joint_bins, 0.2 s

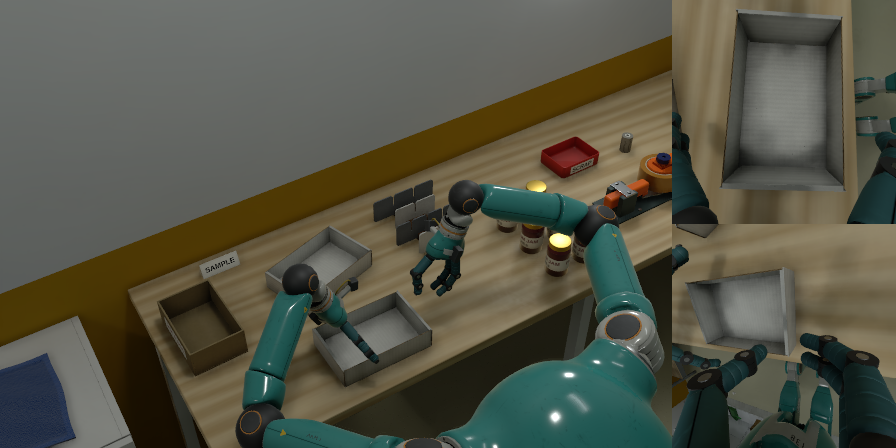R joints 103 63 -47 104 102 -89 161, 510 -93 128, 3 37 -93, -7 -93 -37, 36, tips 0 -27 145, 12 25 146, -12 26 146. L joints 91 54 -38 94 -84 90 -127, 544 84 72, -4 -47 -88, -100 7 1, 126, tips 0 99 128, 12 -103 128, -12 -102 129. Torso joints 359. Camera -514 709 1444, 66 -37 -65, -54 -84 -6

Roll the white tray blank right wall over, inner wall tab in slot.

109 152 150 145 148 145 120 72 128 128 128 128 128 128 128 128 128 135 139 137 132 142 140 132 255 128 129 127 128 128 128 128 127 127 128
